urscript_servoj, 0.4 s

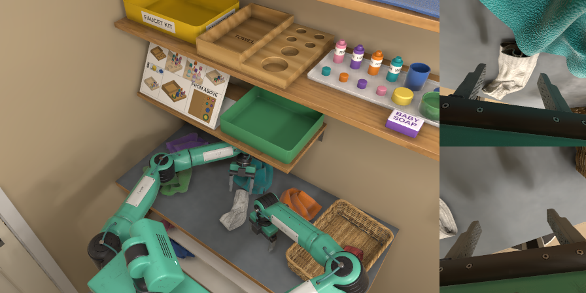R joints 118 29 -115 110 -66 73 -94, 508 -94 81, -7 2 -100, -26 -97 0, 100. L joints 91 19 -94 53 -59 103 -118, 677 123 44, -48 -23 -85, 43 -90 0, 79. Torso joints 491. Base. Camera -156 -465 1362, 54 45 -71, 61 -79 -4
servoj([2.0583, 0.5144, -2.0022, 1.9134, -1.1455, 1.2806, -1.6432]) # right
rq_move(24) # right
servoj([1.5933, 0.3341, -1.6478, 0.9299, -1.0226, 1.8010, -2.0625]) # left
rq_move(73) # left
set_torso([0.491])
set_base([0.000, 0.000, 0.0000])

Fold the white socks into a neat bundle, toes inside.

servoj([2.0607, 0.5253, -2.0030, 1.9229, -1.1476, 1.2867, -1.6496]) # right
servoj([1.5914, 0.3306, -1.6454, 0.9276, -1.0214, 1.7979, -2.0614]) # left
set_base([0.000, 0.000, 0.0003])
